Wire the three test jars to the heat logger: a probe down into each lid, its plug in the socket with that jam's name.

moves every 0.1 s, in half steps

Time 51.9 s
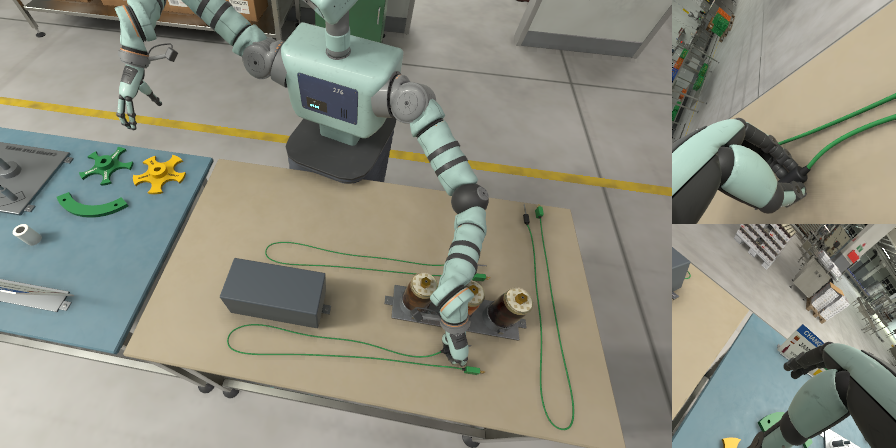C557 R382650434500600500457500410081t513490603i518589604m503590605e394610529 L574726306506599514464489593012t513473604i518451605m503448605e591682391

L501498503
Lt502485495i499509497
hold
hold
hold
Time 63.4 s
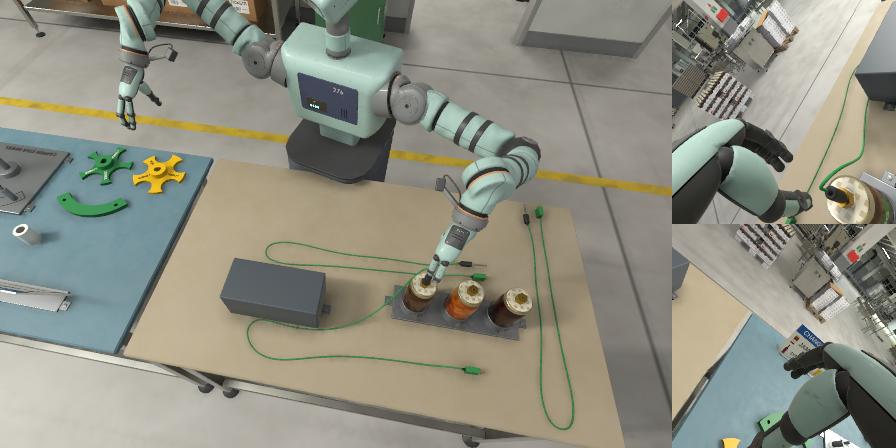C557 R382650434500600500457500410081t513490603i518589604m503590605e394609529 L557662335501600500549499587037t513485604i518435605m504437605e613651402

L545462439500484493500i500501500m500499500
L553482422500482493500i500501500
L556494417500482493500
L556498417498484492500
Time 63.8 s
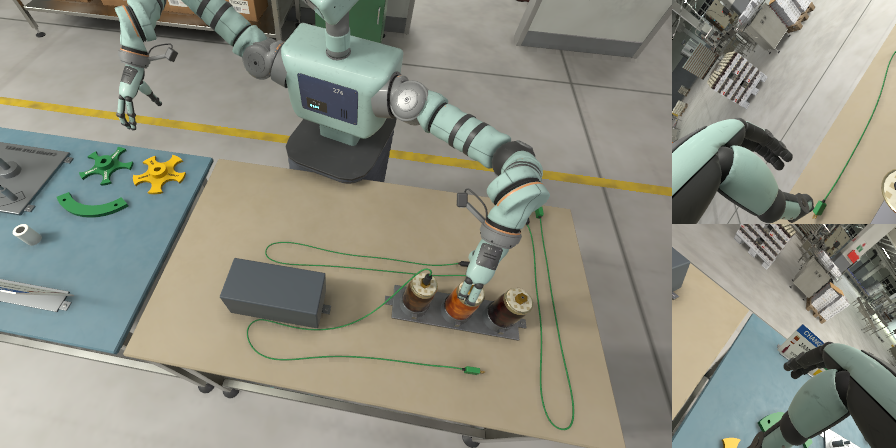C557 R382650434500600500457500410081t513490603i518589604m503590605e394610529 L568657319506600502538496592038t513486604i518436605m504435605e606650394

L557500420499484490500
L554512425499482490500
L548528431499480490500
L537554445500480488500
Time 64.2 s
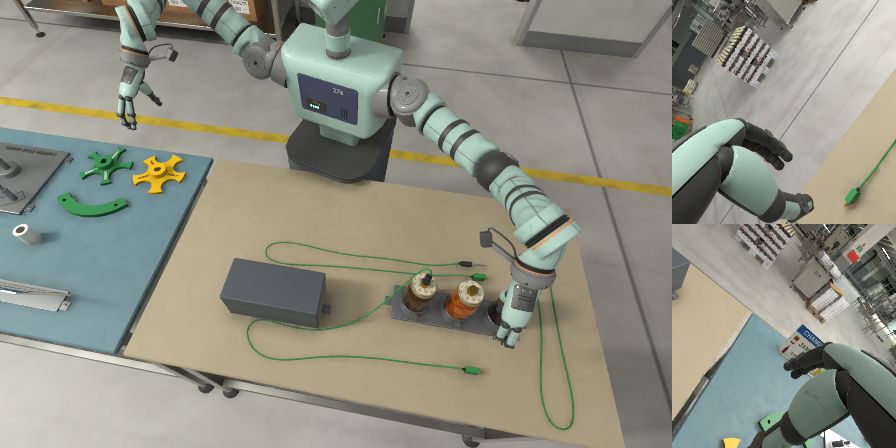C557 R382650434500600500457500410081t513490603i518589604m503590605e394610529 L579659303511599503527494596038t513486604i518436605m504435605e593649385

L525580464502480489500
L515594479502480489500
L508598491502482489500
L504598498503484492500
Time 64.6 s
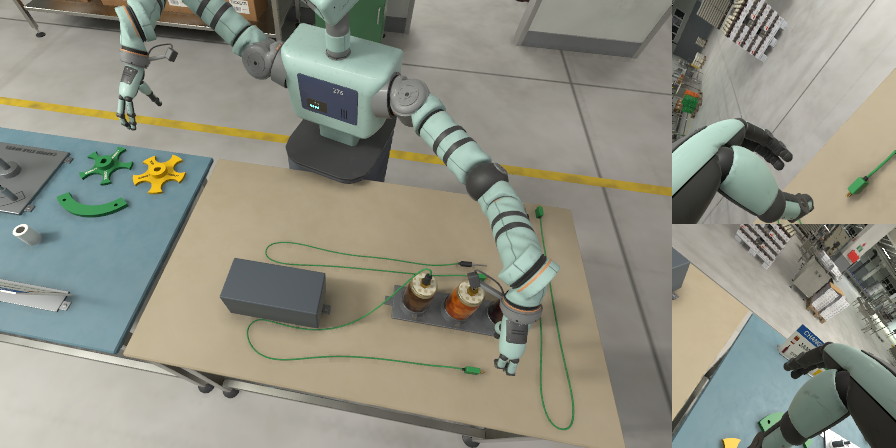C557 R382650434500600500457500410081t513490603i518589604m503590605e394610529 L584680296518598509510489599038t513486604i518436605m504435605e590656384

L501598498503484495500
L501596498503484495500
L501590498503486495500
L503584499503490495500
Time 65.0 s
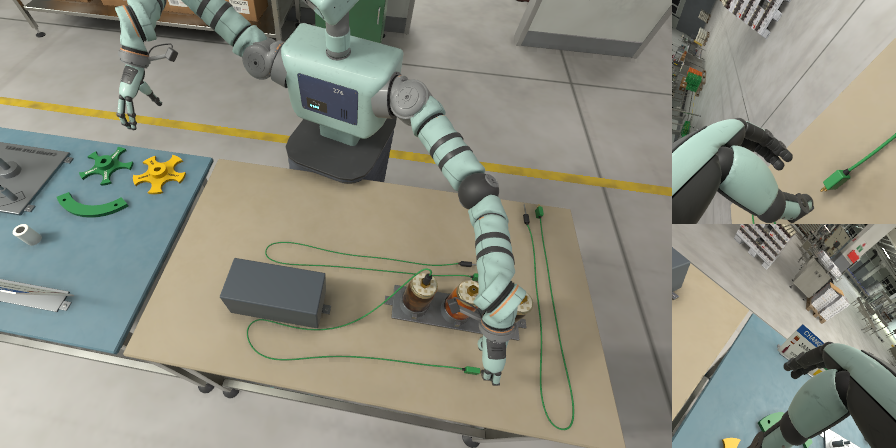C557 R382650434500600500457500410081t513490603i518589604m503590605e394610529 L584702295520597514498486599038t513486604i518436605m504435605e588665384

L502574501502492497500
L501554503
L501534503500498500500
L501514503
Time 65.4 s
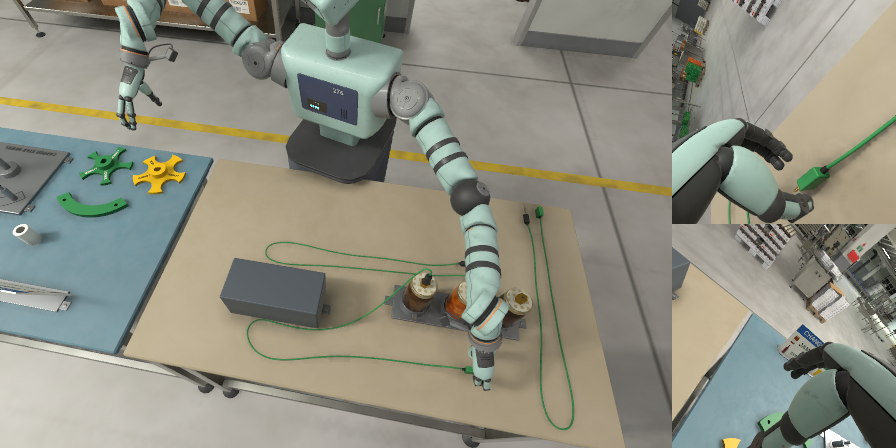C557 R382650434500600500457500410081t513490603i518589604m503590605e394610529 L585715294521596516493485599038t513486604i518436605m504435605e585670383

hold
hold
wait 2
L499510506498500499500
L500524512497500498500
